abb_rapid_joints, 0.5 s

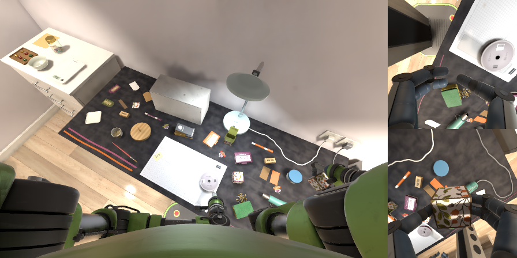R joints 74 -4 116 44 -113 95, 243 -526 267, 2 -3 -100, -89 -46 0, 50, tips 0 -34 133, 12 34 134, -12 34 134. L joints -91 -11 98 -41 -85 -90, 148 -91 116, 1 0 -100, 100 -8 1, 14, tips 0 16 129, 12 -15 131, -12 -15 130. Torso joints 778. Base. Head 0 62. Camera 96 -2 1015, 47 0 -88, 0 -100 0
T_ROB_R: MoveAbsJ [73.9,-3.8,116.4,43.8,-112.5,95.4], vmax, fine, tool0;
T_ROB_R: g_MoveTo 50.1;
T_ROB_R: Set_thumb [0.0,-33.6,132.9];
T_ROB_R: Set_index [11.5,33.7,134.0];
T_ROB_R: Set_middle [-11.5,33.6,134.0];
T_ROB_L: MoveAbsJ [-91.2,-11.1,98.0,-40.9,-85.4,-90.3], vmax, fine, tool0;
T_ROB_L: g_MoveTo 13.7;
T_ROB_L: Set_thumb [0.0,15.7,129.1];
T_ROB_L: Set_index [11.5,-14.9,130.9];
T_ROB_L: Set_middle [-11.5,-15.2,130.4];
Set_torso [777.9];
Set_base [0.0,0.0,0.0];
Set_head [0.0,61.9];

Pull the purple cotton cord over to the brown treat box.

T_ROB_R: g_MoveTo 35.3;
T_ROB_R: Set_thumb [0.0,-30.6,132.1];
T_ROB_R: Set_index [11.5,30.5,133.5];
T_ROB_R: Set_middle [-11.5,30.4,133.4];
T_ROB_L: MoveAbsJ [-94.5,-4.7,78.4,-36.9,-69.2,-91.4], vmax, fine, tool0;
T_ROB_L: g_MoveTo 13.4;
T_ROB_L: Set_thumb [0.0,15.9,129.2];
T_ROB_L: Set_index [11.5,-14.9,131.0];
T_ROB_L: Set_middle [-11.5,-15.1,130.8];
